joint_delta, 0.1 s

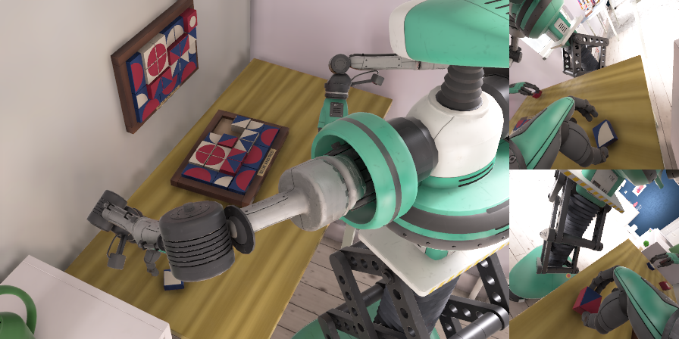R joints 67 36 -78 95 104 -85 -88, 372 -57 42, -1 0 -100, -79 61 0, 39, tips 15 19 124, 24 72 126, 6 73 125, -10 40 63, -21 39 57. L joints 38 101 -65 94 129 -81 -134, 250 488 46, 0 0 -100, 43 90 0, 57, tips 15 -11 125, 24 -82 125, 6 -83 126, -10 -40 66, -21 -39 60. Torso joints 265. Base. Camera -404 698 1045, 59 -37 -72, -53 -85 1

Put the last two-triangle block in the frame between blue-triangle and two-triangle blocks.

R515484515485498544597485t501513498i499491498m500493498r500500497l501500498 L500501500500500499500501t500501500i500500500r500500500l500500500 B500500500
